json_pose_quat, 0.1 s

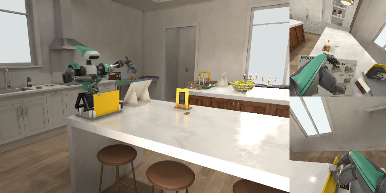R 730 -333 219, 76 10 -65, 13 -99 0, 7, tips 15 31 124, 16 60 125, 7 45 62, -10 42 56, -22 42 51. L 446 295 358, 32 -69 -65, -91 -42 0, 64, tips 15 -7 124, 24 -86 125, 6 -86 125, -10 -40 66, -22 -40 59. Base. Camera 2245 -1230 519, -70 69 -19, 70 72 0
{"right": {"position": [0.730, -0.333, 0.219], "rotation": [0.028, -0.905, -0.059, -0.420], "gripper": 0.007, "thumb": [0.015, 0.031, 0.124], "index": [0.016, 0.060, 0.125], "middle": [0.007, 0.045, 0.062], "ring": [-0.010, 0.042, 0.056], "little": [-0.022, 0.042, 0.051]}, "left": {"position": [0.446, 0.295, 0.358], "rotation": [0.225, 0.765, -0.491, 0.352], "gripper": 0.064, "thumb": [0.015, -0.007, 0.124], "index": [0.024, -0.086, 0.125], "middle": [0.006, -0.086, 0.125], "ring": [-0.010, -0.040, 0.066], "little": [-0.022, -0.040, 0.059]}, "base": [0.000, 0.000, 0.000]}

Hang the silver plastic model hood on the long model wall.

{"right": {"position": [0.730, -0.333, 0.206], "gripper": 0.000, "thumb": [0.016, 0.044, 0.120], "index": [0.018, 0.047, 0.121], "ring": [-0.010, 0.043, 0.056], "little": [-0.021, 0.042, 0.051]}, "left": {"little": [-0.021, -0.040, 0.058]}}
